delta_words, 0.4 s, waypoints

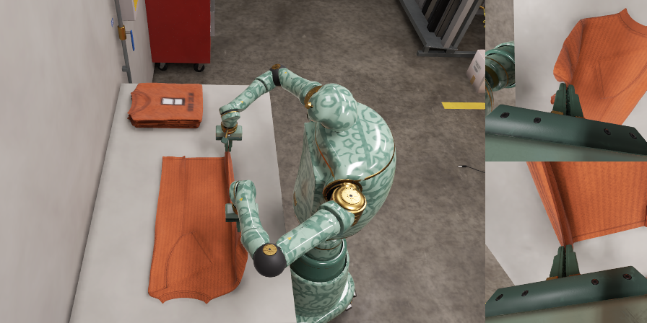R 12 1477 1395, 0 100 0, -100 0 -3, 3. L 64 1388 920, 2 100 0, -100 2 -4, 4. Base. Camera 1563, 4 75 67, 100 -5 0

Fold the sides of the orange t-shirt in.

R left 28 up 5 near 1 tipaway 0 open 2 L left 57 up 7 near 2 tipaway 0 open 2
